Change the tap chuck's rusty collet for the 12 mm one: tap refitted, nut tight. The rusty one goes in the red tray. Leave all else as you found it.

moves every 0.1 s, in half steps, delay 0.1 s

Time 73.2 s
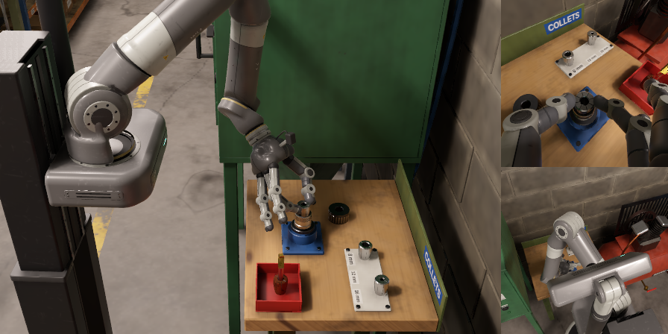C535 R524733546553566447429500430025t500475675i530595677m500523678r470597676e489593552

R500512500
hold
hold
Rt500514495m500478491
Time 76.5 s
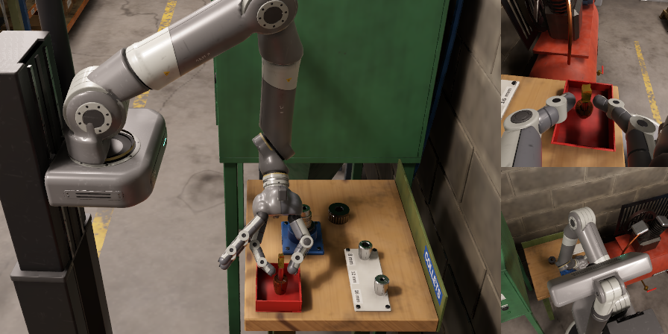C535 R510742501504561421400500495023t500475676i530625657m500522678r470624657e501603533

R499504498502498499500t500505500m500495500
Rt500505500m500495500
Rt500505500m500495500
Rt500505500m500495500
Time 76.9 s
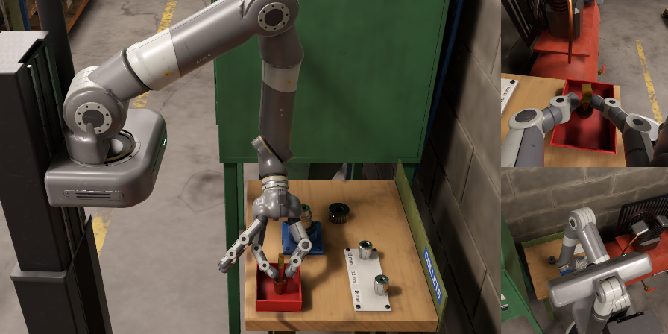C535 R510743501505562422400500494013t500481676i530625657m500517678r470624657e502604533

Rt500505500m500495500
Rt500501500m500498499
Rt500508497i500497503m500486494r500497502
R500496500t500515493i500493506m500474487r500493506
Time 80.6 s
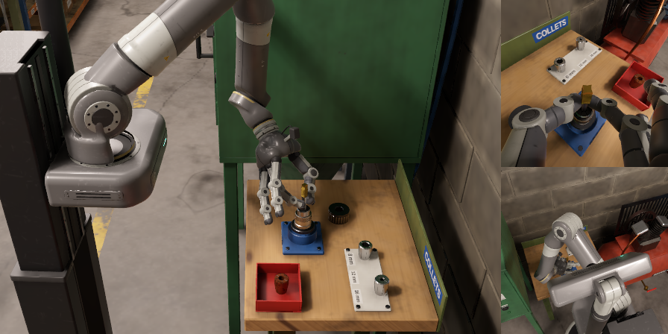C535 R525729545545563437420497440005t500485675i530595677m500513678r470594676e490594554

R495490503500500500500t500499500m500501500
R492478510500502500500t500497500m500502500
R485456522t500492500i500507497m500508500r500507497
R478436533t500481500i500517491m500518499r500518490e461456494
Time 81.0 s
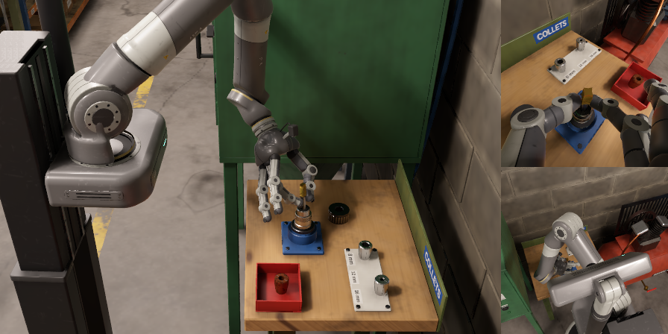C535 R524727547545563437420497440010t500482676i530595677m500516678r470594676e488592554

R473422540502502499500t500472499i500522486m500526498r500520489e451446486
R478420543509508496500t500476500i500519487m500524500r500518488e447444481
R499440544530528488500t500485500i500514489m500515500r500514489
R521470542553546482500i500509493r500510492
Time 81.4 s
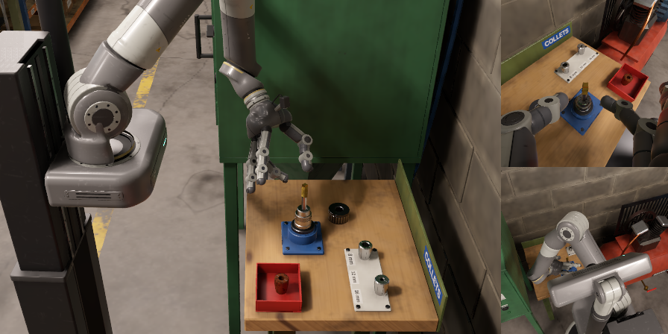C535 R519711555545564438419500442056t500460676i530615665m500539677r470614666e478581551

R542506528563558481500i500505495m500501500
R555536514564564483500r500503497
R562554509561570488500
R566562506560574493500i500505496r500501499
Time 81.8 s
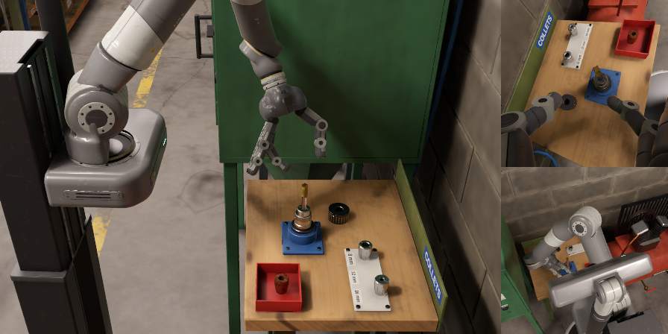C535 R526711562532582454405529486068t500454676i530622660m500545678r470624657e478577539

R565564504557576496500i500505496r500505496e559548425
R565564502552578501500r500505496
R565564502547578506500i500503497
R560564501542574510500i500501499
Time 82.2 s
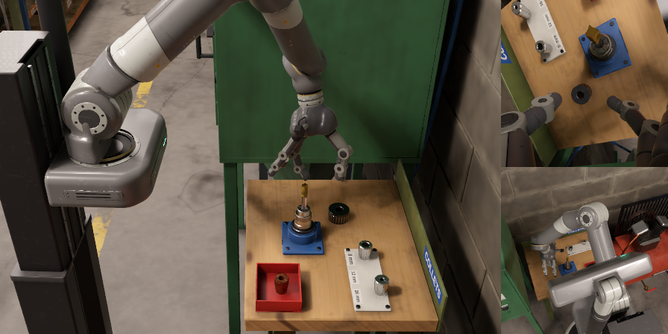C535 R539725564515596477417525551068t500454676i530624658m500545678r470625657e490587524

R549562500534562510500
R537560499525546508500
R520550499514526507500
R508536498
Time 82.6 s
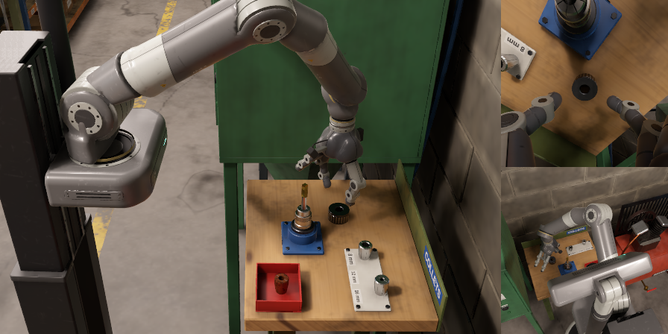C535 R550738566501600497450503586068t500454676i530625657m500545678r470624658e500602514

R502520499502502499500
hold
hold
hold
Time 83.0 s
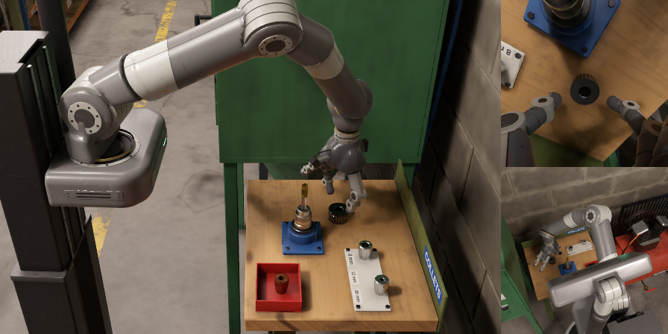C535 R551743566500600500454500589068t500454676i530625657m500545678r470623658e503606513

R500514500
R498528501
R498534501
R501532502t500504500m500496500e512524499
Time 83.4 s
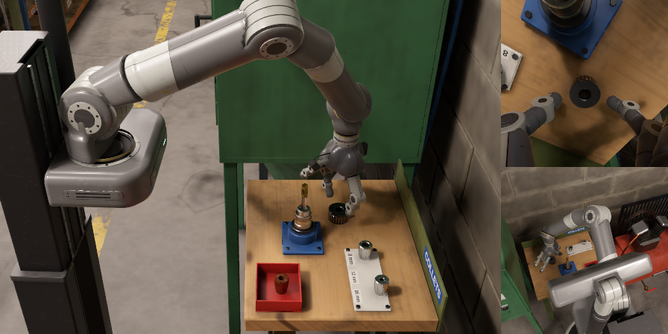C535 R551747565500600500453500588068t500454676i530625657m500545678r470623658e504608513

R500528500t500512500m500488500
R500524500
R498514501t500501500m500499500r500501499
Rt500506499i500497502m500491498r500499500
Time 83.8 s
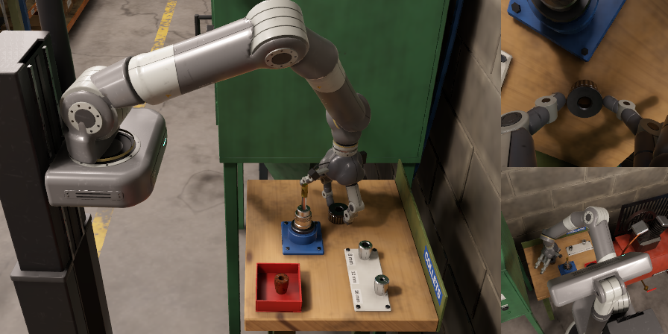C535 R551753566500600500453500588052t500461676i530625657m500536678r470623658e506613513

Rt500514496i500494505m500478494r500497503
Rt500524493i500493506m500465488r500494505
Rt500523493i500492506r500493506
Rt500524493i500492506m500466488r500492506
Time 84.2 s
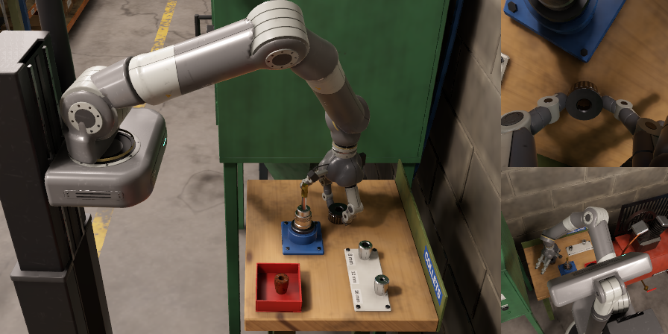C535 R551754566500600500453500588047t500463675i530620661m500534677r470619662e506613514

Ri500492506r500492506
Ri500492505
R500482500i500492505r500498501
R500452500i500492505
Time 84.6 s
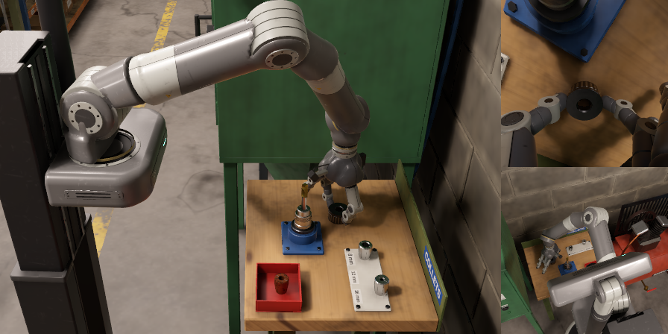C535 R551754566500600500453500588047t500464675i530611668m500534677r470609669e506613514

R500422500i500492505
R498400499500498500500i500492505r500497502
R495392495500492500500i500494503r500495503
R487390489500480500500
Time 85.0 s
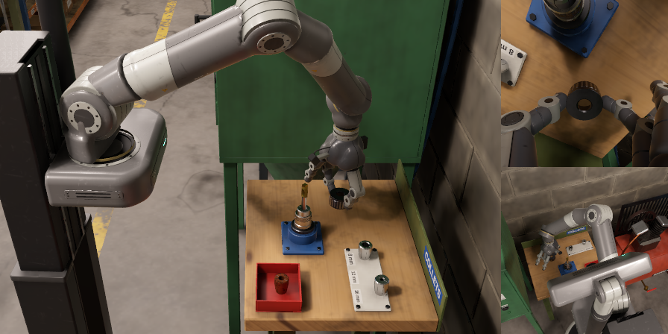C535 R551738566501600500453500588047t500464675i530601674m500534677r470608670e501603511

R471398477501462502500e447440462
R455408462499440502500i500498501r500498501e439444450
R444426451498422501500
R434444447500412500500
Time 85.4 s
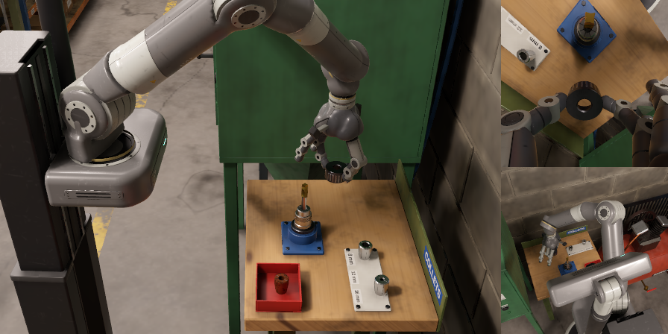C535 R545716561501600500430500571047t500464675i530597675m500534677r470603673e488589503

R432460443501408502500i500498500r500498501
R433470443499406502500
R444488453499422502500
R466514472501454502500
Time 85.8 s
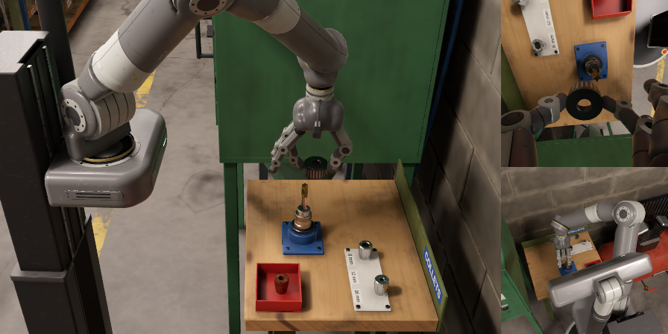C535 R530706549501600500400501510047t500464675i530594676m500534677r470601674e473579492

R487526489501478502500r500498501
R497516497
hold
hold
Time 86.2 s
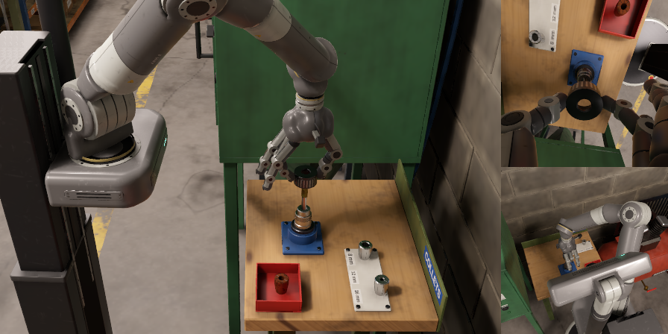C535 R526710545500600500401500486047t500464675i530594676m500534677r470600675e471580488

hold
R501522498e515514494
R499546498e530526494
R500562500e537532501
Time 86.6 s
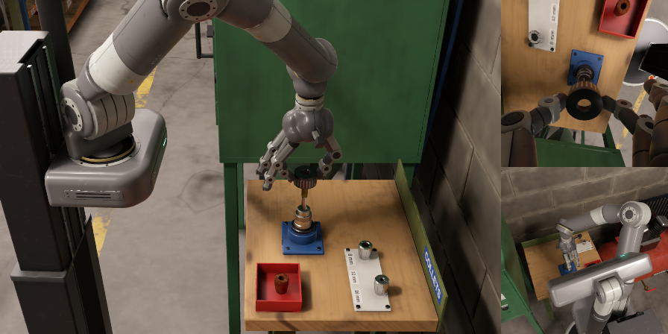C535 R525711545500600500401500487047t500464675i530594676m500534677r470599675e473581488

R500568500e541534506
R500566500e539534506
R500558500e534530505
R500542500e526524504
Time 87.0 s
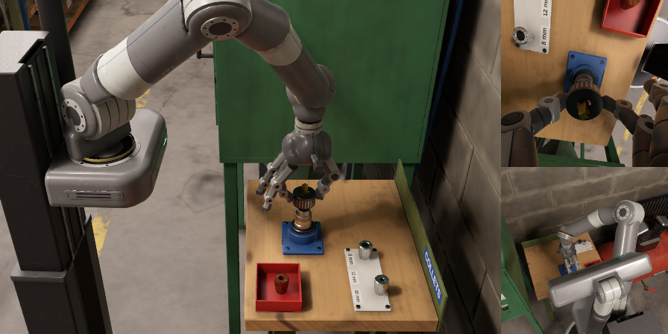C535 R526726545499600500401499487047t500464675i530594676m500534677r470599675e482589488

R500526500
R498512501
hold
hold
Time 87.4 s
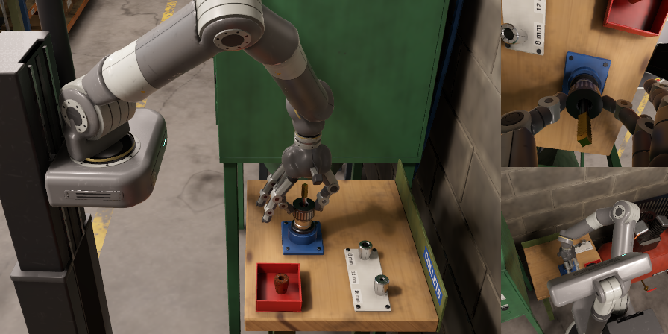C535 R526733545500600500401500487047t500464675i530594676m500534677r470599675e486593489

R498500501500544500500t500522494m500468489r500499500e495468551
R497500503500588500500t500520495m500470491e489446592
R497500503498604501500t500519495m500471491r500499500
R499500502500606500500m500472491r500497501
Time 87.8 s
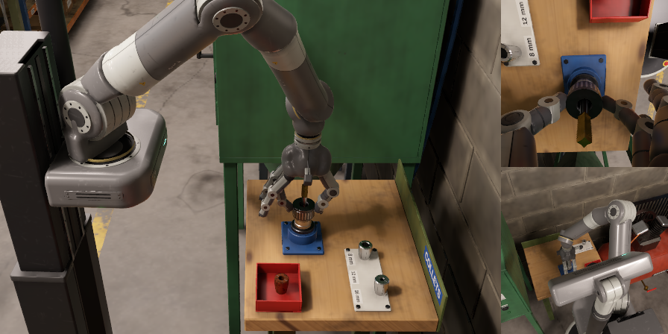C535 R525733545500600500402500519047t500463675i530595676m500534677r470598675e485587498

R501500502500606500500t500519495m500473492
R501500502500608500500m500474492r500497501
R501500502500610500500t500518495
R501500502500612500500
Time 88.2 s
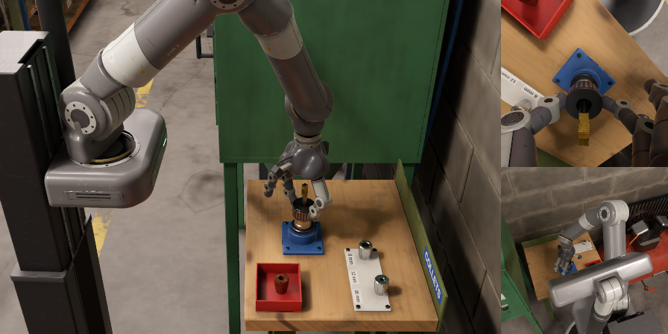C535 R525733545500600500447500585047t500463675i530595676m500533677r470596676e483583507

R501500502500614500500
R500500500500614500500
R500500500500612500500
R500500500500614500500
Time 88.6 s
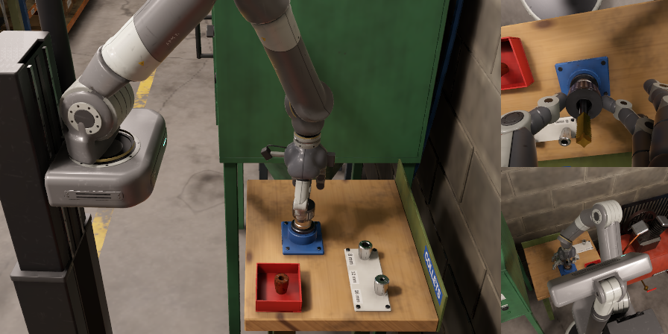C535 R525733545500600500531500595047t500463675i530595676m500533677r470595676e482580516

R500500500500614500500
R500502500500612500500
R499500498500614500500
R499500498500614500500
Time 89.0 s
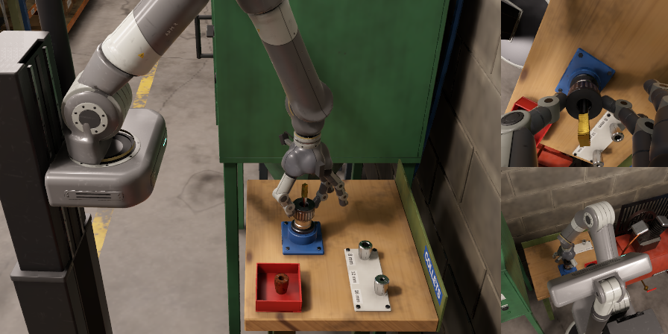C535 R526733545500600500593500537047t500463675i530595676m500534677r470594676e480578525

R498502499501614502500
R498500499501614502500
R498500499500612500500
R498502499498612501500
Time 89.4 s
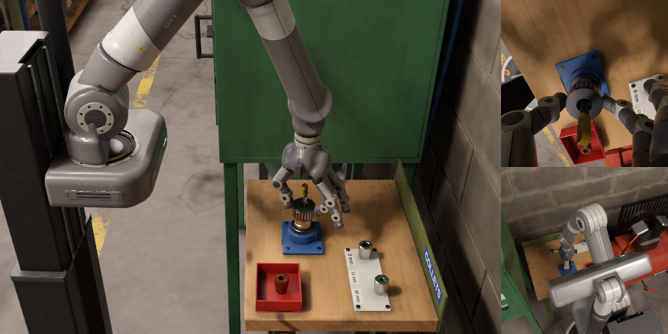C535 R526733545500600500588500452047t500463675i530595676m500534677r470594676e479578534

R496502501501614502500
R496502501501614502500
R496502501500612500500
R496502501500612500500
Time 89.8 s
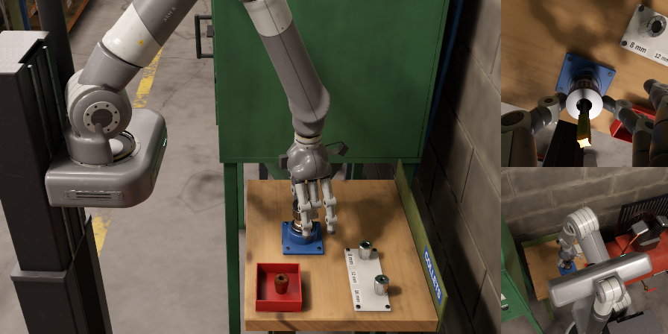C535 R526733545500600500519500402047t500463675i530595676m500534677r470594676e477578544

R496502501500588500500t500509498m500487497
R496502501501542502500t500499500m500499500
R496502501501484502500t500498500m500501500
R496502501500426500500t500497500m500502500
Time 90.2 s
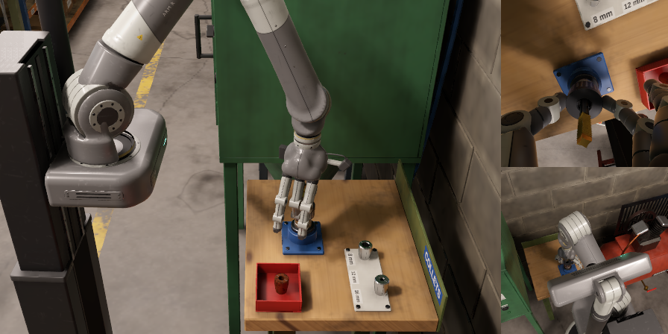C535 R526733544500600500458500409049t500463675i530595676m500535678r470594676e475579551

R500502500500394500500t500497500m500503500
R502500499500384500500t500495500i500509496m500505500r500509496
R502500499500384500500i500516491m500505500r500517491
R500498500500386500500i500517491r500517491
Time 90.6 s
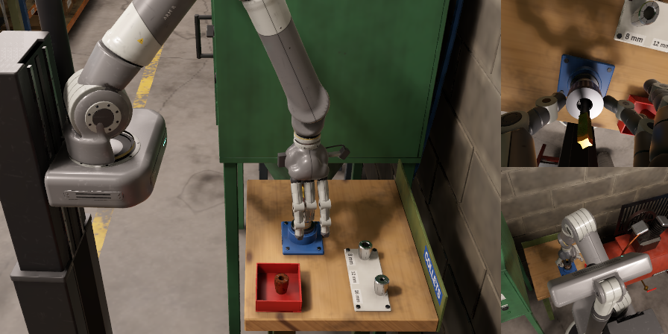C535 R526734545500600500526500403055t500459675i530596675m500538678r470596676e477578544

R500498500502388499500i500516490r500516489
R500500500500388500500i500513491r500514489e509500448
R500500500500386500500i500512491r500512491
R500500500501386502500
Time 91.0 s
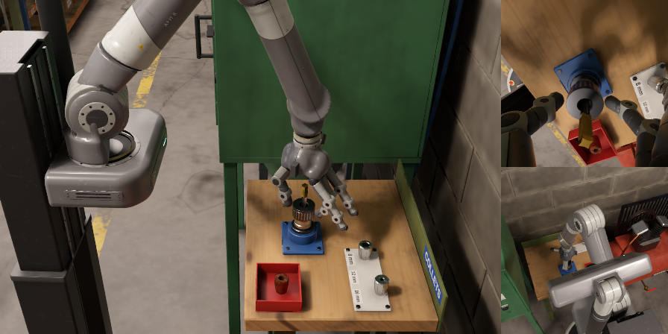C535 R526733545501600500591499459062t500457675i530616664m500541678r470616664e479578534

R500500500501388502500i500505496r500504497
R500500500500388500500r500501499
R500500500500388500500
R498500501500388500500
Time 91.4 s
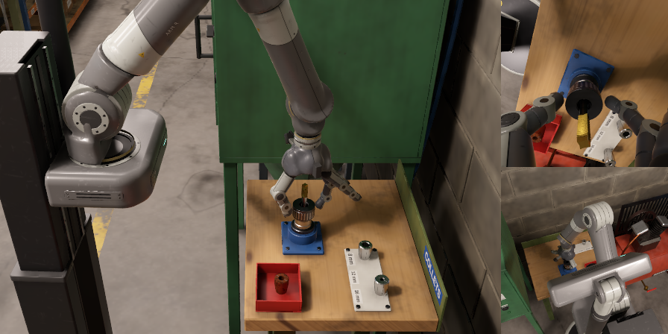C535 R526733545500600500590500544062t500457675i530624657m500542678r470624657e481579524

R500500500500388500500
R499500498500388500500
R499500498500388500500
R500500500500386500500
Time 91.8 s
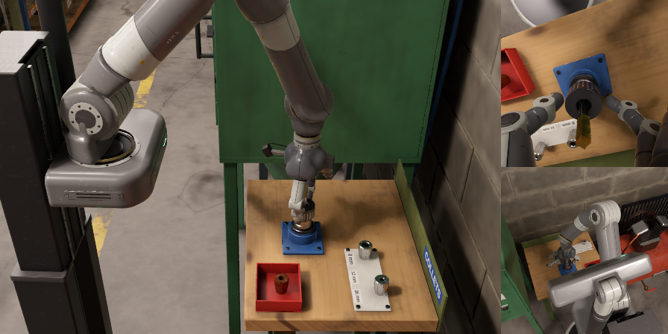C535 R526733545500600500524500597062t500457675i530625657m500542678r470624657e482580516

R500500500500388500500
R500500500500390500500
R498500499500394500500
R500500500500396500500
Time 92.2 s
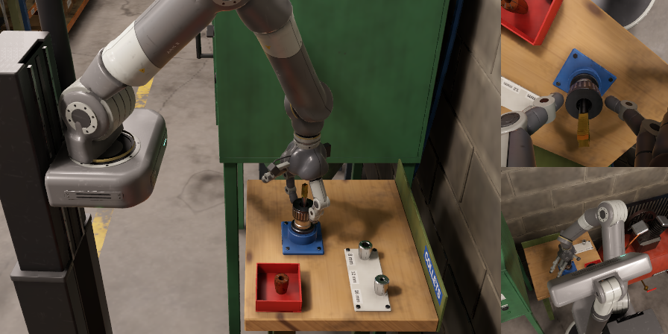C535 R525733545500600500441500581062t500456675i530625657m500542678r470624657e483583507

R500500500500398500500t500504500m500496500e506518461
R500500500500398500500
R499500498500404500500t500504500m500496500e507528449
R500500500500440500500t500504500m500496500e507526457
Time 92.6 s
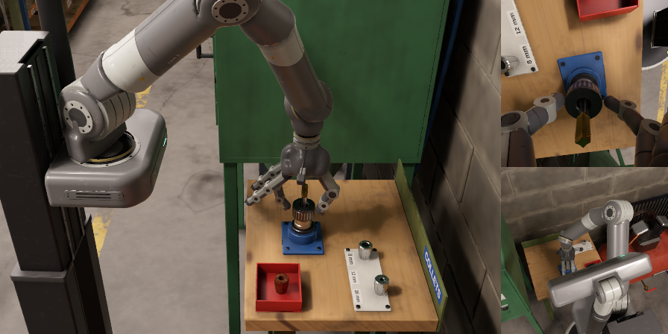C535 R525733545500600500401500514058t500458675i530625657m500539678r470624657e485587499

Rt500504500m500496500
Rt500501500m500498500
Rt500508498i500498502m500487497r500496503
R500500500500500500500t500516496i500494505m500476493r500493506
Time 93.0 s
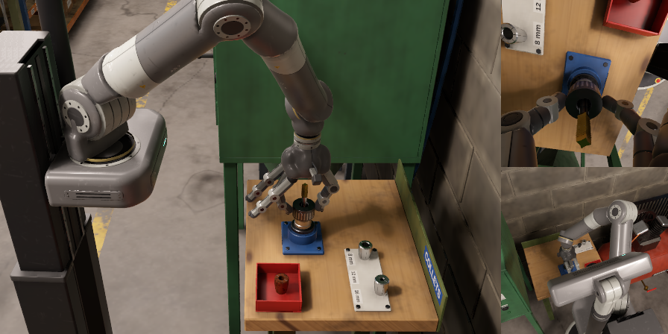C535 R525733545500600500401500487051t500461676i530625657m500536678r470624657e485590493

Rt500520495i500491508m500471491r500492506
R500500500500524500500t500518496i500491507m500475493r500492506e496486526
R498500501500566500500i500492506r500492506e491466560
R498500501500596500500t500515497i500492506m500479495r500492505
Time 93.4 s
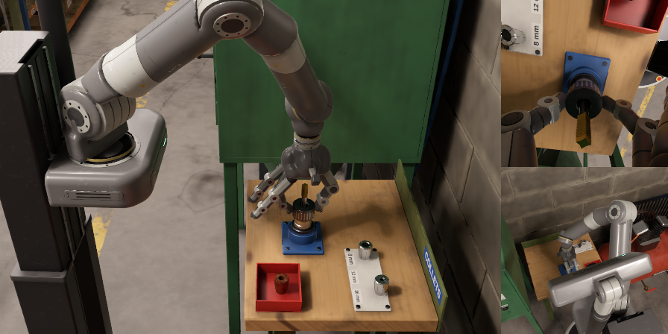C535 R525734545500600500400500495047t500463675i530617664m500533677r470616664e485589496

R500500500500606500500t500514497i500492505m500481495r500492505
R499500498500608500500t500512498i500492505m500484496r500492505
R500500500500608500500i500495503m500484496r500492505
R498500501500608500500t500511498i500494503m500485496r500492505
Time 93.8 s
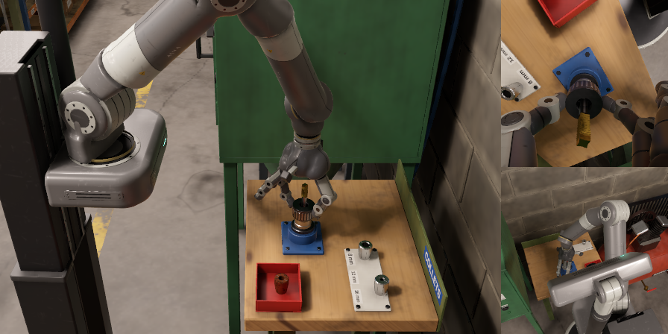C535 R526734545500600500425500566047t500463675i530607671m500533677r470607670e484583506

R498500501500610500500t500511498m500486497r500491504
R498500501501614502500t500510498i500495502r500493504
R498502501501614502500i500495502m500487497r500495502
R498502501500614500500i500495502
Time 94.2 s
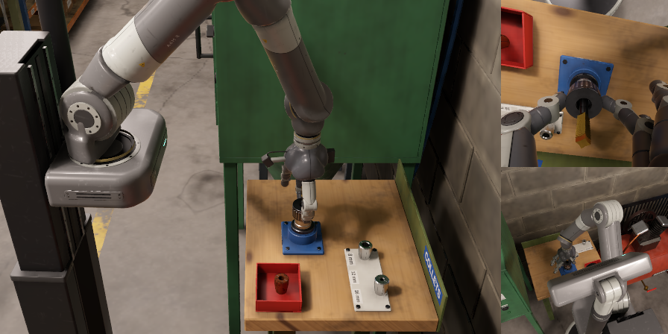C535 R526733545500600500501500600048t500463676i530601674m500533678r470597675e482580515

R498500501500614500500i500495502
R498502501500614500500t500509498m500488497
R498502501501614502500
R498500501501612502500
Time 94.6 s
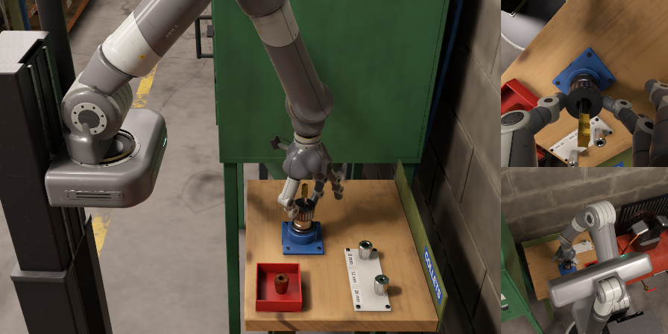C535 R526734545501600500578500563048t500463676i530595676m500534678r470595676e481579524

R498502501500612500500
R498502501500614500500
R498500501500614500500
R498502501500614500500t500509498m500486497
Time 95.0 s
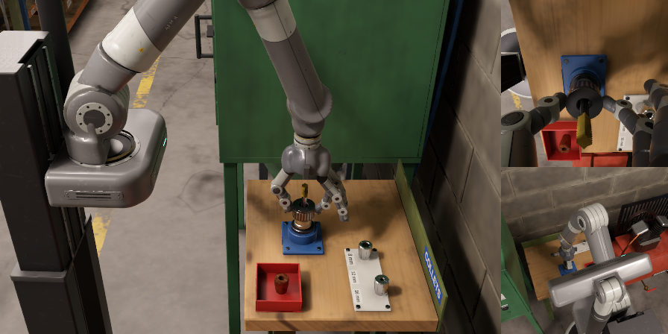C535 R526734545500600500598500480048t500463675i530595676m500534678r470595676e479578532

R498502501500614500500
R499502502500614500500
R498502501501614502500
R498502501501612502500
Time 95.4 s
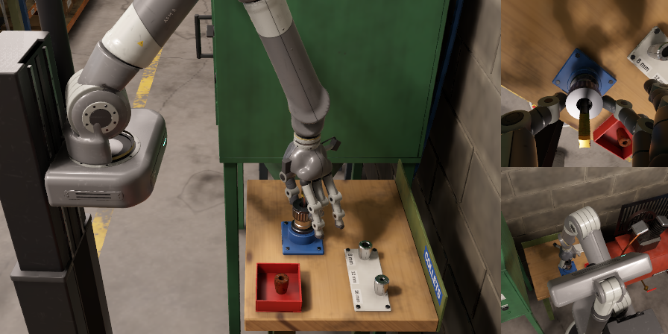C535 R526734544501600500547500412048t500463675i530595676m500534678r470595676e478578542

R499502502500612500500
R498502501500602500500t500507499m500490498
R498502501500562500500t500502500m500497500
R498502501500508500500t500499500m500501500
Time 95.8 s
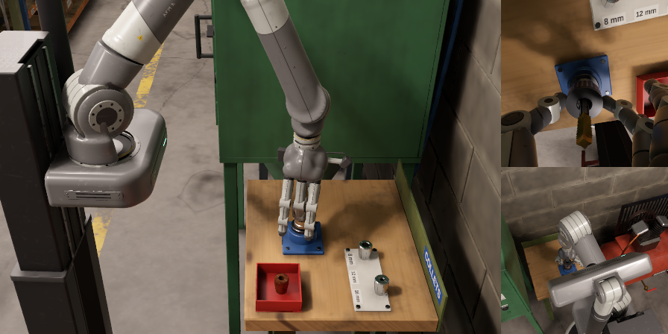C535 R526734544500600500466500406048t500463675i530595676m500534678r470595676e476579551

R498502501500448500500t500498500m500502500
R500500500500404500500t500496500m500503500
R502498499500386500500t500495500i500502499m500504500r500502499
R502500499500384500500i500514492m500505500r500514492
